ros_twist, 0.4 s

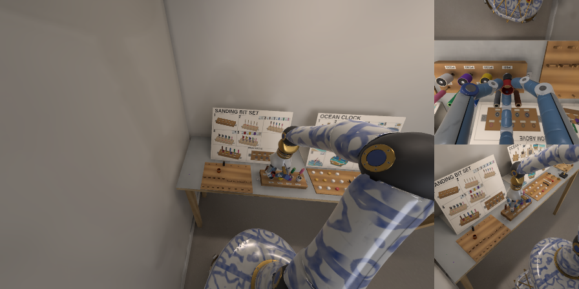R 477 60 931, 1 0 -100, 24 97 0, 17, tips 0 -15 146, 16 9 146, -14 8 146. Base. Camera 15 180 1541, 64 25 -72, 36 -93 0

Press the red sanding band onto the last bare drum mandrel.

twist: {linear: {x: -0.002, y: -0.002, z: -0.025}, angular: {x: -0.03, y: -0.04, z: 0.00}}
gripper: {position: 0.003}
thumb: {thumb_x: 0.000, thumb_y: 0.000, thumb_z: 0.000}
index: {index_x: 0.000, index_y: 0.000, index_z: 0.000}
middle: {middle_x: 0.000, middle_y: 0.000, middle_z: 0.000}
cmd_vel: {linear: {x: 0.000, y: 0.000}, angular: {z: 0.000}}
